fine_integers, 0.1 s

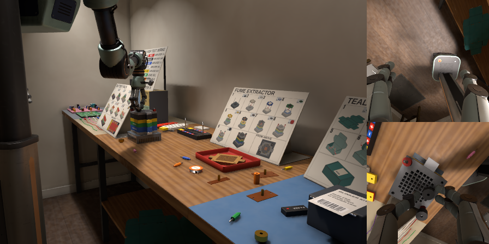R 554 -212 176, 0 0 -100, -97 26 0, 29, tips 0 -24 145, 12 22 146, -12 22 146. L 367 309 221, 0 0 -100, 0 -100 0, 126, tips 0 75 145, 12 -74 147, -12 -74 147. Base. Camera -797 -615 350, 97 13 -18, 14 -99 0
55445,-21224,17567,19133,-24890,-31,2859,0,-2359,14514,1152,2221,14644,-1151,2198,14640,36727,30907,22148,31404,0,-30,12610,0,7515,14544,1152,-7409,14653,-1151,-7410,14652,0,0,0

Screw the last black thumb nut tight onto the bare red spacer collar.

55460,-21189,16872,19136,-24896,-20,2877,0,-2303,14512,1152,2172,14653,-1151,2150,14560,36724,30911,22145,31408,-1,-16,12610,0,7515,14544,1151,-7410,14652,-1152,-7410,14652,-3,23,0
